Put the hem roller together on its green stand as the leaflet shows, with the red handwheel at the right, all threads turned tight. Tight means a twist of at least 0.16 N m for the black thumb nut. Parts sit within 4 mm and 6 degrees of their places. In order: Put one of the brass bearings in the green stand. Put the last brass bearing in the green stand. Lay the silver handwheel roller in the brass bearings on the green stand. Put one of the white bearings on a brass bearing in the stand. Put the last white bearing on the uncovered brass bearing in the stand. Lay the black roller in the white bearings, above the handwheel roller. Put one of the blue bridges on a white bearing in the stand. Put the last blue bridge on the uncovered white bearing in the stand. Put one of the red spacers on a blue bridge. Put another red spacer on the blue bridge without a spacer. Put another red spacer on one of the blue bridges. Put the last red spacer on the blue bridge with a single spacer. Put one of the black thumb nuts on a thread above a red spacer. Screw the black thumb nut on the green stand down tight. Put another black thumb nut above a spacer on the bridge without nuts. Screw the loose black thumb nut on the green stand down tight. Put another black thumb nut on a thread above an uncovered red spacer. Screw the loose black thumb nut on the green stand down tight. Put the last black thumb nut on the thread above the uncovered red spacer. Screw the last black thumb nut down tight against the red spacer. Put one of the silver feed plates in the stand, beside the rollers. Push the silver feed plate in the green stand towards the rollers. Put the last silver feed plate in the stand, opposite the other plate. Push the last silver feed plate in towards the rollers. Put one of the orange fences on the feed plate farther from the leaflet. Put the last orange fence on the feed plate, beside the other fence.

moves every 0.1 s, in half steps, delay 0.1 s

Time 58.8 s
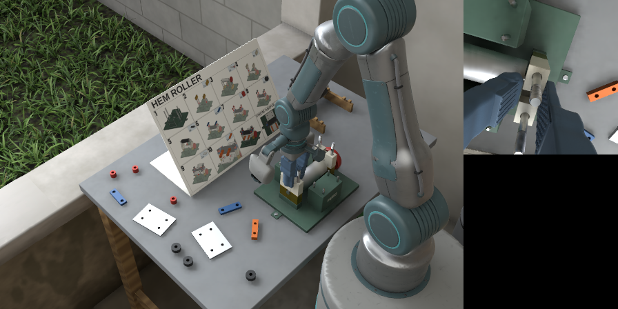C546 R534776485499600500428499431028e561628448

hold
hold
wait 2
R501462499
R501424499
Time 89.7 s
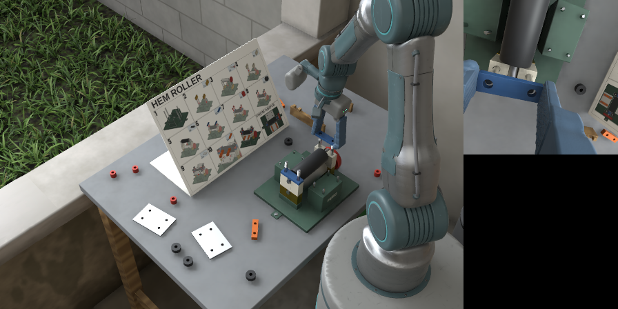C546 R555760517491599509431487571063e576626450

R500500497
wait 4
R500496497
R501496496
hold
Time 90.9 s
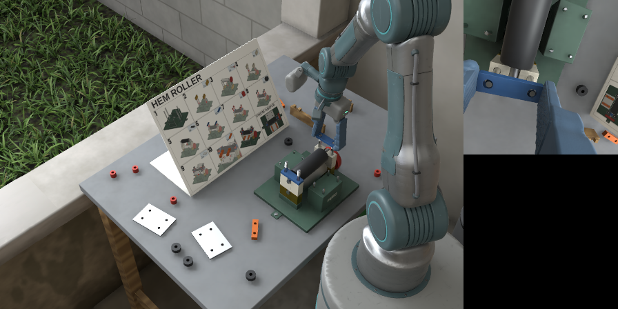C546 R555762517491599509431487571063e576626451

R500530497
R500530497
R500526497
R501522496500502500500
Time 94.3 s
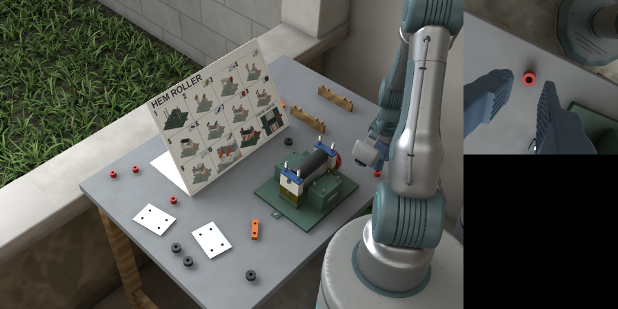C546 R599788510497600496440495420030e595638473

R502544499
R503534500
R502524499
R502518499
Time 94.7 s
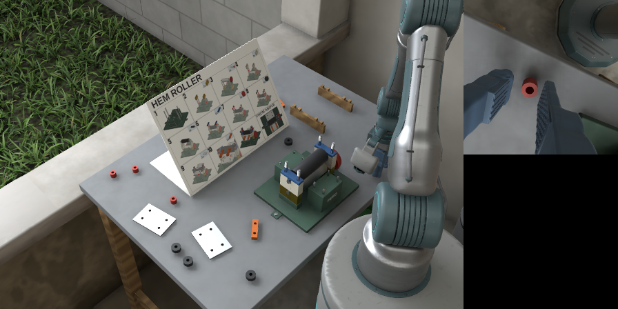C546 R599796511497600496440495420030e596643480

R502510499
hold
R500498497
R499498498500500500470
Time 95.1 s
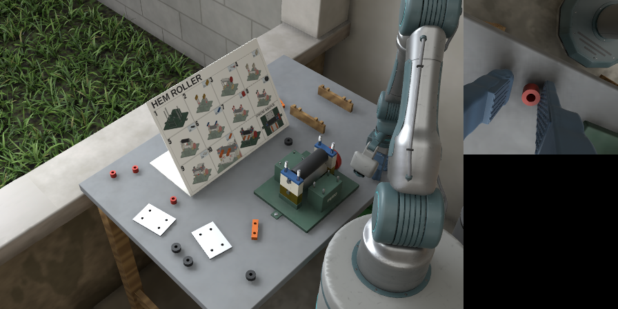C546 R600799511497600496440495420030e597646482

hold
hold
hold
hold
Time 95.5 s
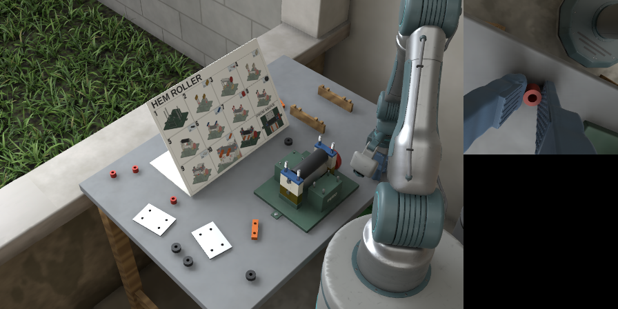C546 R600799511497600496440495420017e596646482

hold
R499466496501492502500
R495430496501484502500
R481400494500474500500
R466390492497464499500
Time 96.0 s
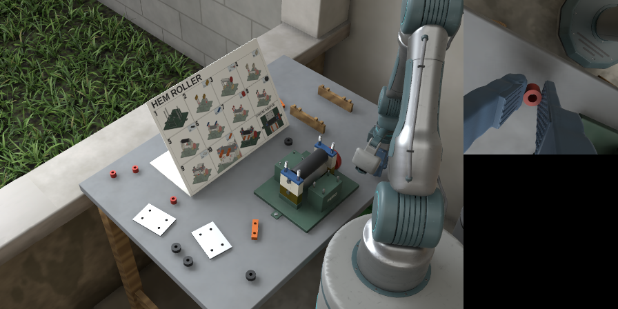C546 R599793511497600496444495417017e596641477

R447388490497460499500
R431394488496460502500
R418402485496460502500
R410412485496458501500
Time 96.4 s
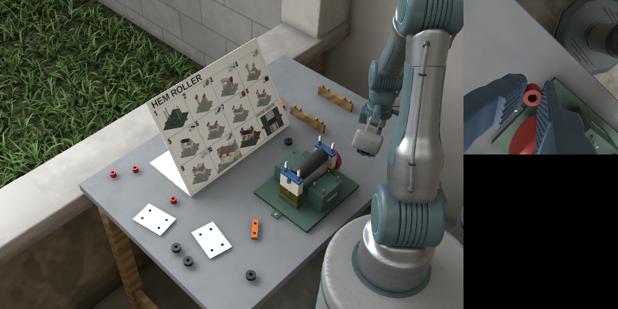C546 R589771509498600494468494405017e587629458

R408426483496462501500
R413442484496466503500
R432470486498474502500
R453492491498482502500
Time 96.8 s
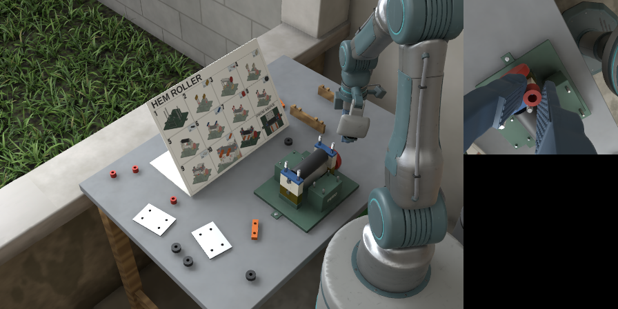C546 R571755506501600492495492400017e580624445

R476502494500490502500
R490500498500496502500
hold
hold
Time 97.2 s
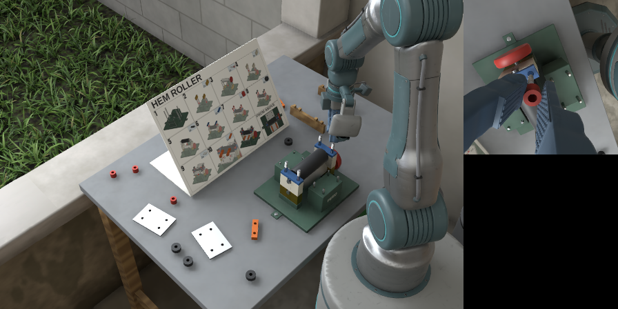C546 R565755505500600492504492400017e578624444

R502512500
R502524500
R500524500
R500514498
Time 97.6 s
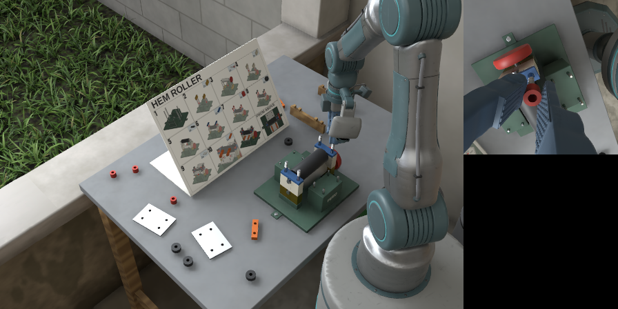C546 R565757505500600491504491400017e578624447

R500508496
R500508496
R500510498
R500510498
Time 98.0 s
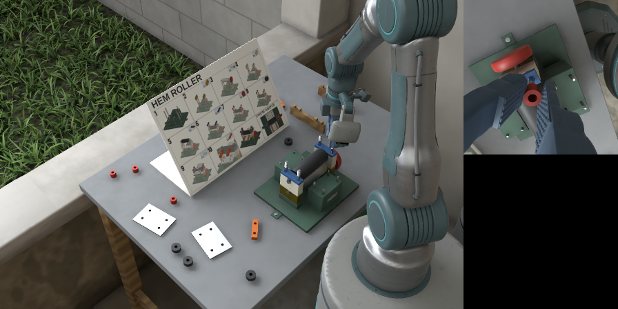C546 R565760505500600492504492400017e578625449

R500506498
hold
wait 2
R500500496
R500506496
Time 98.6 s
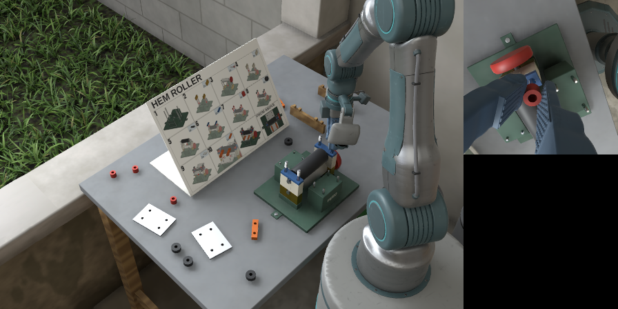C546 R565762505500600492504492400017e577626450

R500518498
R500526498
R500524498
R500516498
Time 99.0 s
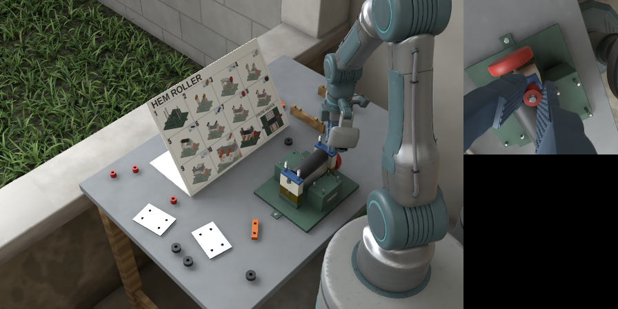C546 R565766505500600491504491400017e577627453

R500508498
R500504496500500500510
R500500496500500500507
R500498496
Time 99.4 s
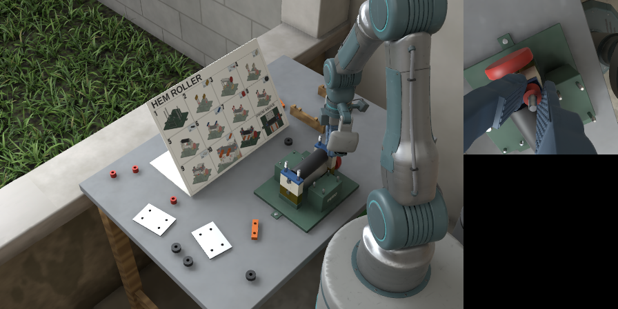C546 R565769505500600491504491400017e576628456

R500498496
hold
hold
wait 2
R500464498
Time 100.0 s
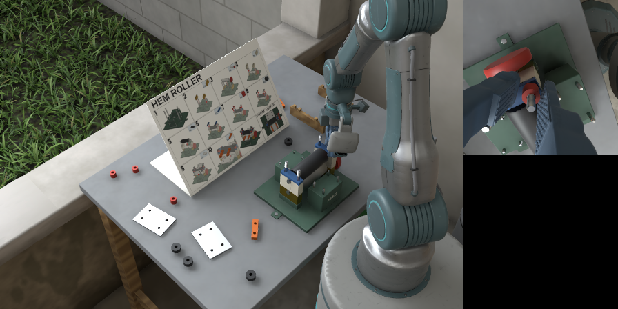C546 R565769505500600491504491400024e576628456

R496434496500498500500
R480424484500494500500
R459440469500486500506
R424460455500478500500
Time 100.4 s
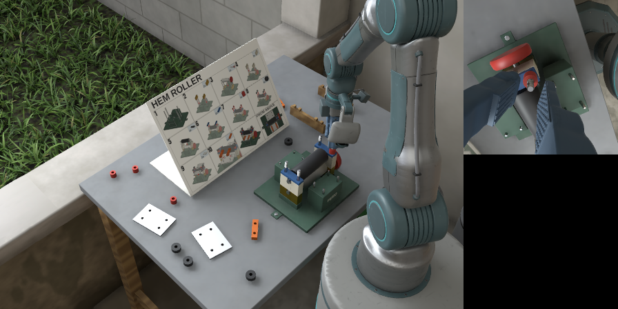C546 R564759504500600492506492401024e577624447

R394478442502474500500
R376492439502472500500
R371500444502470502500
R369508455500470502500
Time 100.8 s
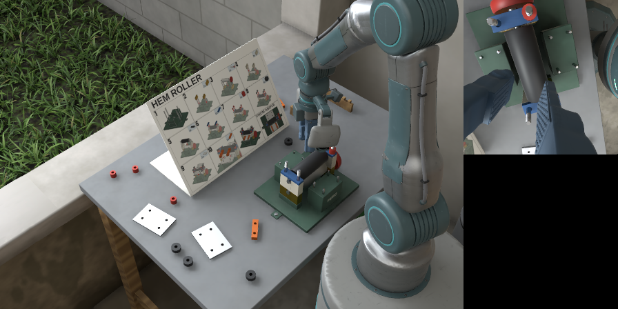C546 R544753494503600494523493403030e573622438

R366514460499470504500
R365518469499470504500
R364522474500470504500
R364526483500470504500
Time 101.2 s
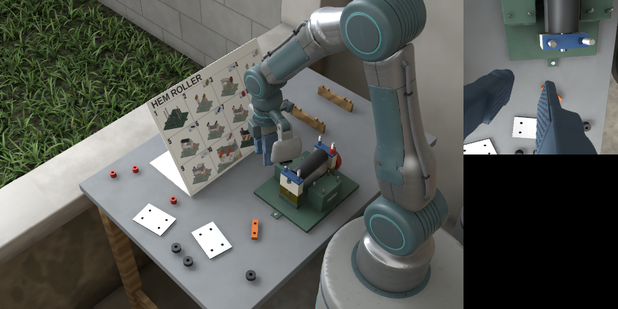C546 R516756486504600495543493410030e560625440

R363530488500472504500
R366536498501480503500
R367542504501488503500
R371552510
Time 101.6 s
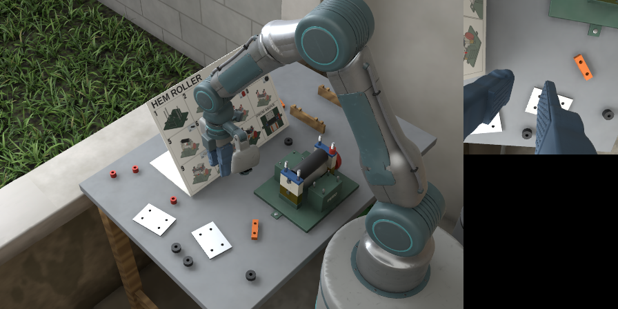C546 R488762483505600496559494420030e542633445

R378562516
R397576520
R417584520
R448580516
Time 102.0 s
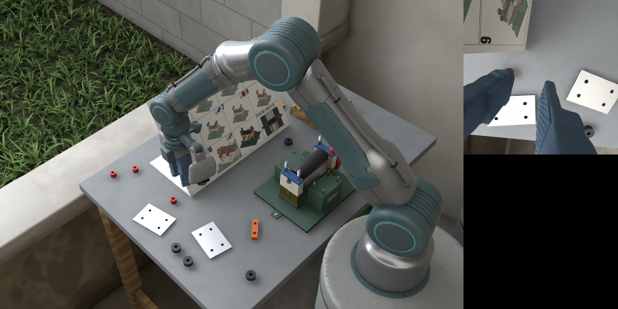C546 R463775486505600496561494421030e523649451

R474564511
R494536505
hold
R503500500
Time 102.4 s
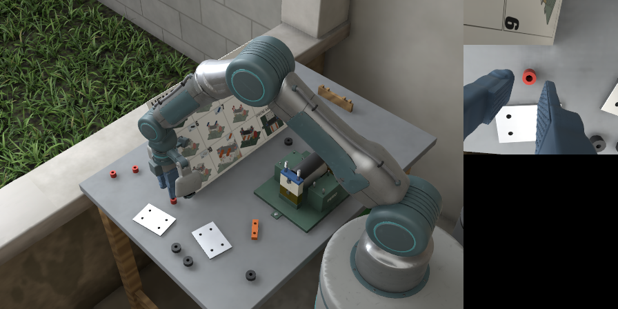C546 R455788488504600496561494421030e514660455

hold
hold
hold
R504498501
R506498502
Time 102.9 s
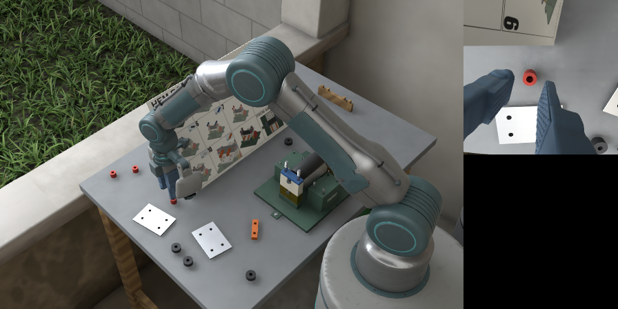C546 R455788488503600496561495421030e514660455

hold
hold
hold
R503516500
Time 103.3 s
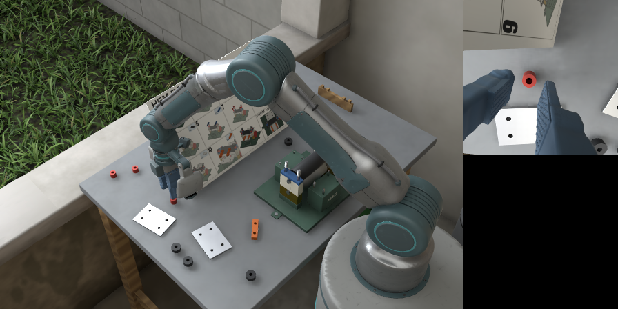C546 R456789489503600496561495421030e514660456

R501536498
R500542500
R500534503
R500524503
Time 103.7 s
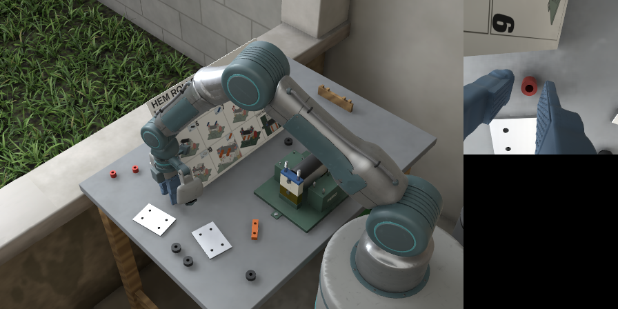C546 R455796489504600496561494421030e512664457

R500518503
R502508501
R502502501
hold
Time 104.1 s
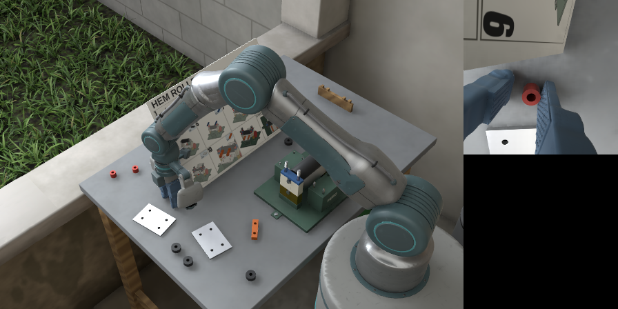C546 R455799489504600496561495421030e510667458

R503498500502498501470
hold
R503498500500500500500
hold
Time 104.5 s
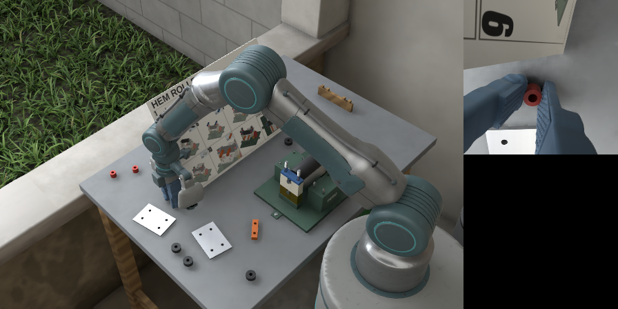C546 R455799489503600497562495421016e510666458

hold
hold
R506462495
R516426489
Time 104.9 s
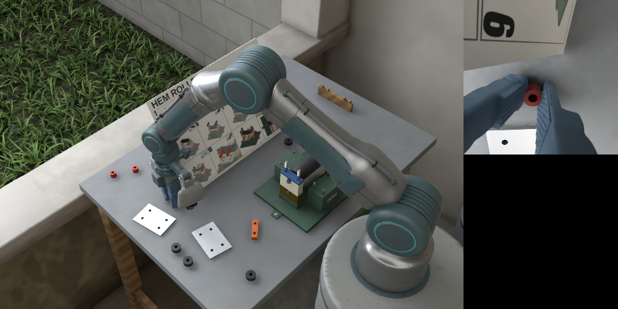C546 R455799489503600496561495421016e510667458

R542398474
R569400462
R591406457498506499500
R604418459498514499500
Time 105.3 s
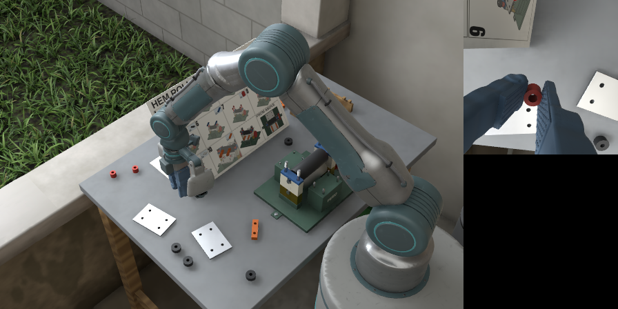C546 R465780483502600497561496421016e520651452

R617428467497526498500
R624434477497536498500
R628440488497540498500
R630446498497540496500
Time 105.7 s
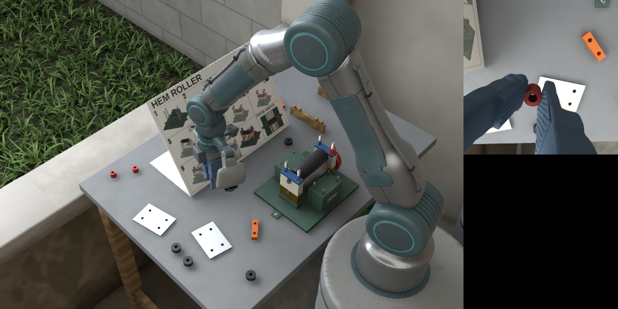C546 R489765477501600495544495410016e540634444

R630452511497540497500
R630458523497540497500
R625466536497538497500
R616474543498536498500
